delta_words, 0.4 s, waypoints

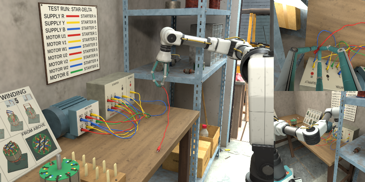R 125 378 1478, -14 99 9, -71 -4 -71, 6, tips 0 -15 199, 7 3 197, -5 4 198. Base. Camera 533, 0 27 96, 100 1 0

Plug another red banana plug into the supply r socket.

R left 75 away 40 tipaway 5 ccw 22 tipleft 1 close 6t500517494i495491497m503487497 B500500500
